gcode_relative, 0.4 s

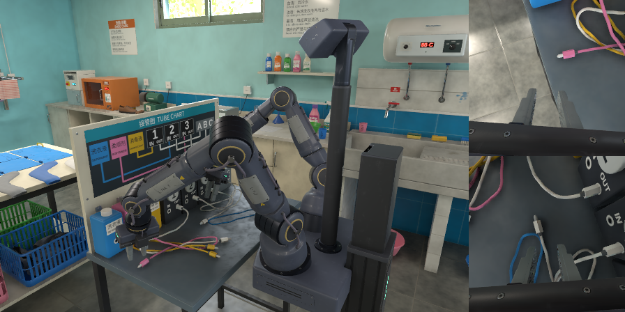R 491 -34 101, 9 34 -93, 97 -25 0, 30. L 417 427 116, 32 -13 -94, -39 -92 0, 30. Base. Camera -293 976 691, 52 -80 -31, -84 -54 -1

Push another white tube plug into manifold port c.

T1 G91 G1 X-8.2 Y14.4 Z-19.7 A-0.7 B0.2 C7.5 S29.6
